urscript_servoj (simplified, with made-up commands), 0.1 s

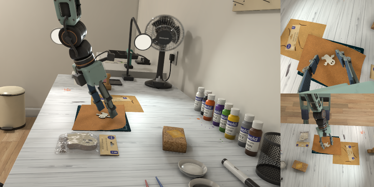R joints 6 46 22 123 24 -14 132, 524 153 29, 41 22 -89, 48 -88 1, 69. Torso joints 347. Camera 442 -683 322, 22 94 -26, 97 -20 10
servoj([0.1024, 0.8076, 0.3843, 2.1384, 0.4275, -0.2451, 2.3067])
rq_move(128)
set_torso([0.347])

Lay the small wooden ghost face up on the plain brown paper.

servoj([0.0975, 0.7745, 0.3806, 2.1486, 0.4412, -0.2243, 2.3058])
